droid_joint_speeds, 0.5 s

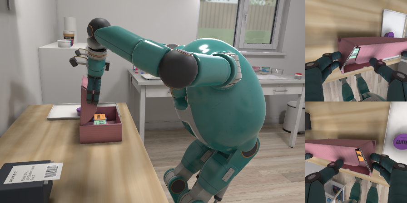R joints 108 70 -55 111 -78 80 -21, 505 -96 187, 15 38 -91, 2 -92 -38, 61, tips 0 -36 145, 12 39 147, -12 44 147. L joints 108 67 -55 104 -75 83 -34, 519 93 186, 7 -39 -92, -15 -91 38, 64, tips 0 38 145, 12 -40 147, -12 -45 147. Torso joints 367. Base. Camera 595 982 402, -31 -91 -27, -95 31 4

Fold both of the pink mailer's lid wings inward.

[-0.13, 0.13, 0.09, 0.04, 0.11, -0.35, 0.36, 0.55, 0.000, -0.004, 0.000, 0.000, 0.000, 0.000, 0.000, 0.000, 0.000, 0.05, -0.05, 0.00, 0.03, -0.02, -0.03, 0.20, 0.56, 0.000, 0.005, 0.000, 0.000, 0.000, 0.000, 0.000, 0.000, 0.000, 0.000, 0.000, 0.000, 0.000]
